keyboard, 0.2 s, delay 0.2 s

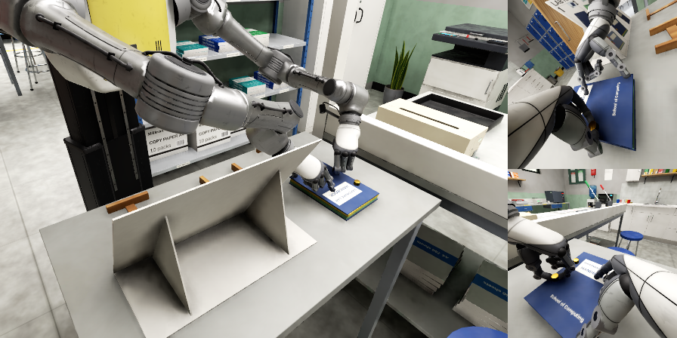R 197 527 758, 29 85 45, 81 3 -58, 70, tips 9 -8 133, 16 110 135, 7 47 81, -11 43 72. L 280 538 826, 0 100 -2, 20 2 98, 5, tips 17 -35 122, 19 -64 124, 6 -47 78, -11 -44 70. Base. Camera 565, 2 55 84, 100 -4 0

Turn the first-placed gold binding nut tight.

R> r1 x15 index 1 -2 1 L> s1 e23 x5 thumb 0 1 1 middle 0 0 -2 ring 0 0 -1
